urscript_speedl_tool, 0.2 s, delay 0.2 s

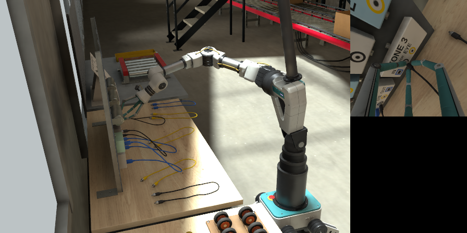R -364 894 1928, -78 59 -19, 58 80 14, 18, tips 0 -14 198, 14 8 199, -15 8 199. Base. Camera 986, -3 43 90, 100 7 0

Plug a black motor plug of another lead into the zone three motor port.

speedl(in_tool([-0.003, 0.032, -0.029, 0.52, 0.03, -0.01]), a=5)
rq_move(225)
set_thumb([0.000, 0.000, 0.000])
set_index([0.001, 0.000, 0.005])
set_middle([0.000, 0.000, 0.000])
set_base([0.000, 0.000, 0.00])
